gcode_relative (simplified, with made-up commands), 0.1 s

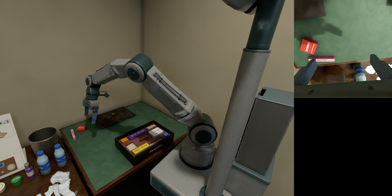R 643 228 148, 3 23 -97, -99 15 1, 110. Base. Camera -134 582 638, 61 -68 -41, -74 -67 2

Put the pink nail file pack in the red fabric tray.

G91 G1 X19.7 Y14.6 Z-4.9 A2.0 B-0.3 C-1.0 S110.0
